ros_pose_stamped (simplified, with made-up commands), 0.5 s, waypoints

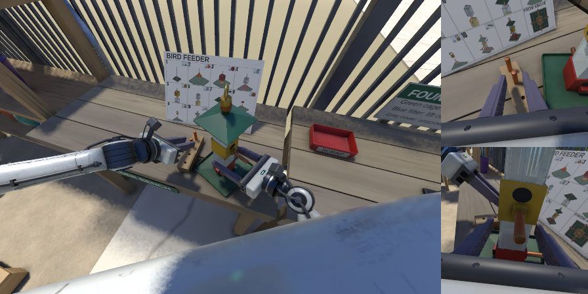R 423 -92 98, 79 56 -24, 57 -82 0, 84. L 522 32 80, 55 -54 -64, -70 -71 0, 32. Base. Head -12 54. Camera 142 -15 542, 58 -13 -81, -21 -98 0
right_pose: {position: {x: 0.4230, y: -0.0915, z: 0.0977}, orientation: {x: -0.750, y: -0.238, z: -0.588, w: 0.186}}
right_gripper: {position: 0.0839}
left_pose: {position: {x: 0.5223, y: 0.0319, z: 0.0799}, orientation: {x: 0.839, y: -0.342, z: 0.391, w: 0.159}}
left_gripper: {position: 0.0324}
base: {forward: 0.0000, left: 0.0000, turn_left: 0.000}
head: {pan: -0.213, tilt: 0.937}

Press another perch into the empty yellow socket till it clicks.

right_pose: {position: {x: 0.4268, y: -0.0889, z: 0.0966}, orientation: {x: -0.751, y: -0.237, z: -0.588, w: 0.185}}
left_pose: {position: {x: 0.5317, y: 0.0230, z: 0.0689}, orientation: {x: 0.839, y: -0.342, z: 0.392, w: 0.159}}
